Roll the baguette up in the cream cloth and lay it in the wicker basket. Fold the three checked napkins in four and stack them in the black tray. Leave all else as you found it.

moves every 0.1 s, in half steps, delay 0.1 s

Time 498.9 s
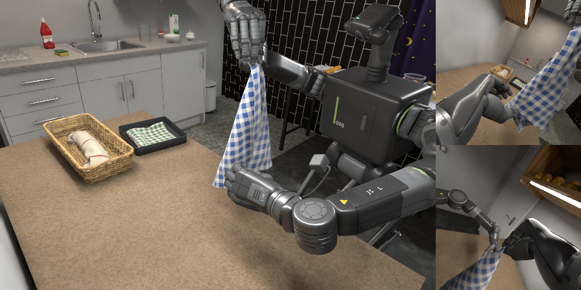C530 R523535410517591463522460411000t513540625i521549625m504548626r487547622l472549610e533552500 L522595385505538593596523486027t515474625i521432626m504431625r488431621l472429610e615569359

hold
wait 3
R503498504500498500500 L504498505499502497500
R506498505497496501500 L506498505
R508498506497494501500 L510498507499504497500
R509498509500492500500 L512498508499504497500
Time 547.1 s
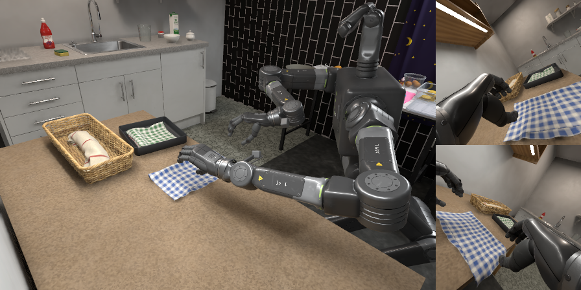C530 R523624482447585497418449525044t515518624i521576625m504576625r487577621l472579609e560588555 L485624435451571550562569463044t515483624i521424625m504424625r487423622l473421609e585590359

R496496512499496506500e503508515 L514494516504498502500
R495496511499494506500e503508515 L515494514e519560503
R495494511498494508500e503506517 L516494513502496501500e524574510
R493494514499492511500e506504523 L522494523504496502500e529612522
R488490523498488517500 L533490533506492505500
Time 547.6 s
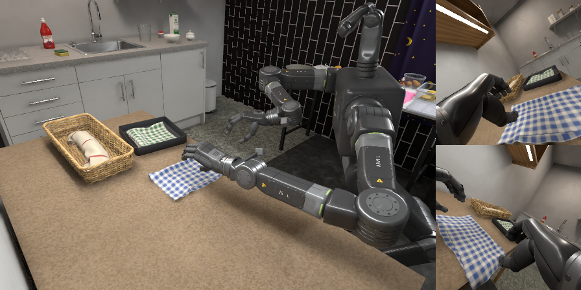C530 R521624485442581494420445522044t515518624i521576625m504576625r487577621l472579609e561590560 L488624439449570550563570466044t515483624i521424625m504424625r487423622l473421609e589603360

R482490531498482521500 L540488545508490506500
R479490536497480523500 L543486551510488507500
R478490538496480525500 L544486554510488507500
R479490536494480524500 L544488554511488505500
R505500496501502498500 L501500498500500500500
